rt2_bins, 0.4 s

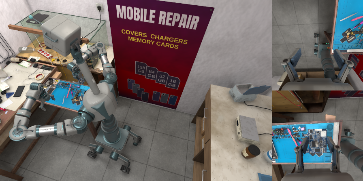R 396 -233 897, 3 -24 -97, -100 -10 -1, 59. L 426 148 968, 1 0 -100, 0 -100 0, 96. Base. Camera -478 564 2044, 22 -59 -78, -93 -36 1

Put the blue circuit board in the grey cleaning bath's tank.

0 128 127 164 129 127 127 109 128 128 163 128 128 128 0 128 128 128
